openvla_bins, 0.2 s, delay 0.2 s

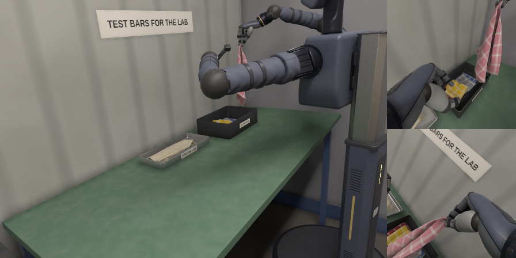R 254 -458 1491, -30 88 36, -94 -34 6, 0, tips 14 39 126, 17 52 126, 7 45 62, -10 43 56, -22 42 51. L 142 -217 1349, 56 61 57, 42 38 -82, 16, tips 15 -25 125, 15 -68 126, 6 -43 74, -10 -41 66, -22 -39 60. Base. Camera 530, -9 -95 -31

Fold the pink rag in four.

128 128 128 128 128 128 1 128 128 128 128 128 128 128 128 128 128 128 128 128 128 128 128 128 128 128 128 128 41 128 128 128 128 128 128 128 128 128 128 128 128 128 128 128 128 128 128
